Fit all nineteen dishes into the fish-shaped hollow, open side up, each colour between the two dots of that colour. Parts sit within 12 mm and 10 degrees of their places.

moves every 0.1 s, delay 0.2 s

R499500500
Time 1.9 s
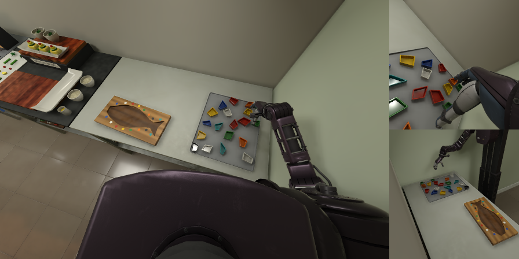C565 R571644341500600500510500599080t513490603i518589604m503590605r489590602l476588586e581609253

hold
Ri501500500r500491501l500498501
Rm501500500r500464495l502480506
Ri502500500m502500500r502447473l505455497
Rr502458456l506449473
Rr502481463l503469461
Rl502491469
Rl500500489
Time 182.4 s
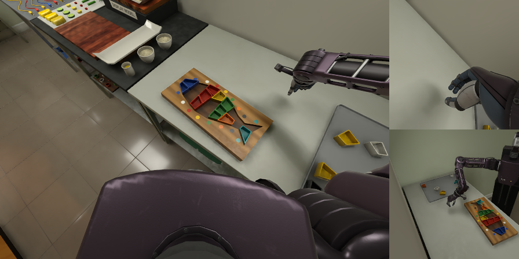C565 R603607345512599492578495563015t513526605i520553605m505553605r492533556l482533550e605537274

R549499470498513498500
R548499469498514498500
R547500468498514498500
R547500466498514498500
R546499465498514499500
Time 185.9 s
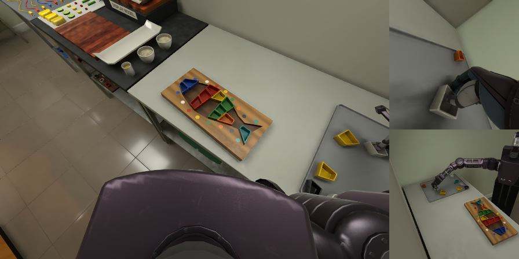C565 R674620289500596472599495485003t513531605i520547606m505547605r492533556l482533550e612550256

R499498499t500504498i499497498m500499499
R499495499t501510496i499495498m499497498r500501498l500500499
R499489500t502516493i498495497m499494496r500500497l501500498
R499481500t503517493i499496497
R498476499t503518493i499495497m500492496r500500498l501500498
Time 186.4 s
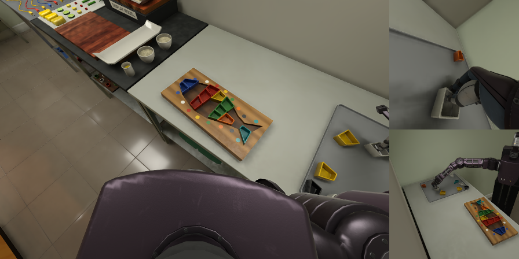C565 R674618289500596472599495485000t512532605i519542605m505545605r492534554l482533549e612549254

R498477499i499493497r500500498l500500498
R499483499t502516494i498491497r500500498l500500498
R499490500
Rr500500498l500500498
hold
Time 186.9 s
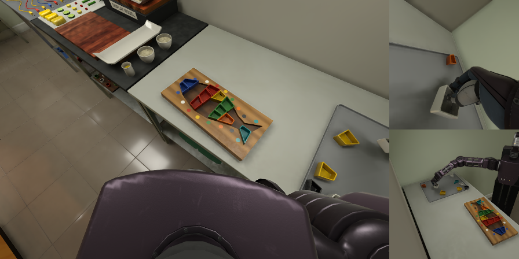C565 R674609289500596472599495485000t513533604i520544606m506545605r492533551l482533546e613547251

hold
R496496504500496500500r500501498l500501499
R494492510500493499500
R490491517500489499500
R486493522500486500500
R482495528500482500500t502516494r500501499l500501499
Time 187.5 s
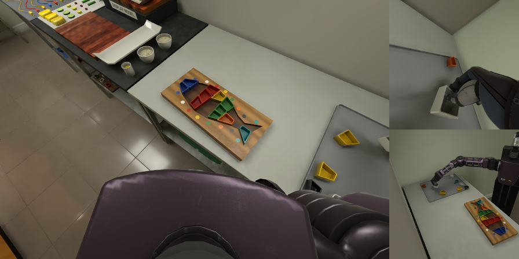C565 R673607292503596472599495491000t513533604i520543606m506545605r492534548l482534544e613547250

R479495532500480500500
R477496534500479500500
R476497534500479500500
R475498532500479500500
R475499531501479500500
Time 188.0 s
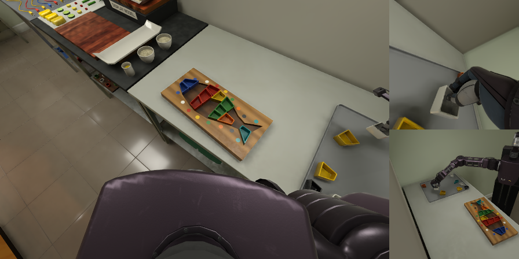C565 R664605307512596474597495524000t513533605i520544606m506545605r492535547l482535543e613546250

R474499531501479500500
R473499530500479500500
R472499529500479500500
R471500528501479501500
R471500526501479501500
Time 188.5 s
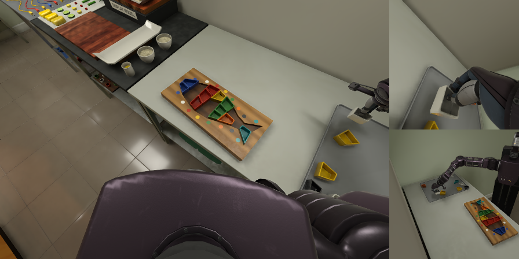C565 R652605323521596480582494558000t513533605i520544606m506545605r492535547l482535543e612546253

R470499526500479500500
R469499525500479500500
R468499525500479500500
R468499524501479500500
R467499523501479500500t503516494r499501500e497496510
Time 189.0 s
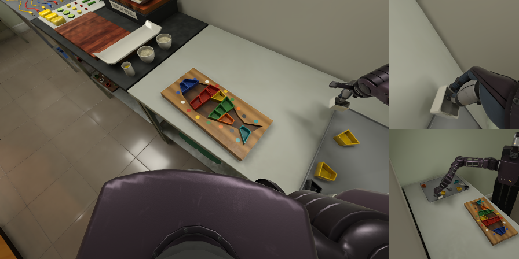C565 R637605336526596489555495583000t513533605i520544606m506545605r492535547l482535543e612546257

R467499521500480501500
R465499521500479501500
R465500519500479500500
R465500519501479500500
R464499518501479500500
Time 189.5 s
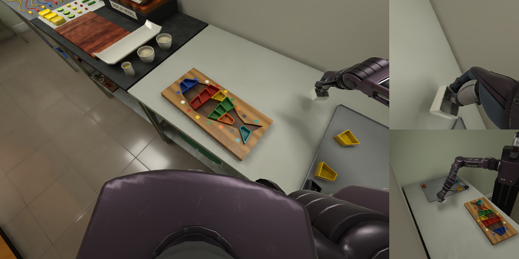C565 R621605348527596499522494597000t514533605i520544606m506544605r491536547l482535543e610544262

R463499517500479501500
R463499515500479501500e495495513
R463499514500479500500e494495516
R462499513501479500500e494496515
R462499512500479501500
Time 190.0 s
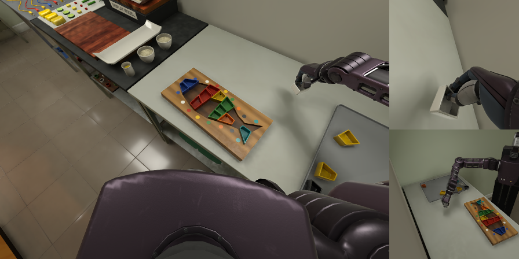C565 R603605358525596510485494599000t514533605i520544606m506544605r491536547l482535543e608542269

R462499511500479501500
R462499510500479500500
R461500509501479500500
R461500508500479500500
R460499506500479501500
